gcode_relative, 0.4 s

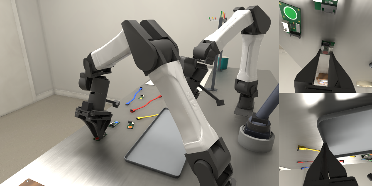R 259 -66 833, 44 1 -90, -11 99 -5, 2. L 466 252 817, 0 42 -91, -100 1 0, 24. Camera 18 665 1193, 51 -78 -35, -84 -54 -2

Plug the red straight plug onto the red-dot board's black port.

T1 G91 G1 X-12.6 Y2.7 Z-11.8 A1.8 B0.2 C-1.9 S0.0
T2 G91 G1 X0.5 Y-1.6 Z-3.6 A-0.1 B-0.3 C0.2 S13.8
